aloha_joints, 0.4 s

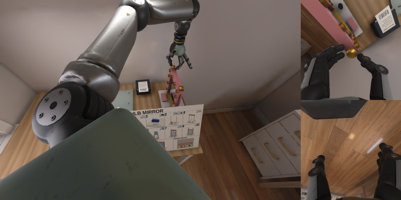R joints 11 26 -116 39 -2 -18 111, 92 -351 411, 0 -12 -99, 100 4 -1, 126, tips 0 -79 143, 23 77 145, 0 78 144, -23 78 145. L joints 108 37 -125 54 -80 25 28, 646 435 1059, 0 0 -100, -23 97 0, 32, tips 0 26 145, 23 -24 146, 0 -24 147, -23 -102 129. Torso joints 807. Base. Head 49 53. Camera 103 57 1525, 40 45 -80, 75 -66 0
[1.890, 0.645, -2.173, 0.942, -1.388, 0.438, 0.495, 0.25, 0.000, 0.026, 0.145, 0.023, -0.024, 0.146, 0.000, -0.024, 0.147, -0.023, -0.102, 0.129, 0.184, 0.447, -2.018, 0.689, -0.028, -0.316, 1.945, 1.00, 0.000, -0.079, 0.143, 0.023, 0.077, 0.145, 0.000, 0.078, 0.144, -0.023, 0.078, 0.145, 0.807, 0.000, 0.000, 0.000, 0.849, 0.921]

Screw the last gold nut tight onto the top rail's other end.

[1.880, 0.661, -2.144, 0.940, -1.409, 0.414, 1.424, 0.25, 0.000, 0.025, 0.145, 0.023, -0.024, 0.146, 0.000, -0.024, 0.147, -0.023, -0.102, 0.129, 0.183, 0.446, -2.018, 0.686, -0.027, -0.314, 1.945, 1.00, 0.000, -0.080, 0.143, 0.023, 0.077, 0.145, 0.000, 0.078, 0.144, -0.023, 0.078, 0.145, 0.807, 0.000, 0.000, 0.000, 0.847, 0.921]
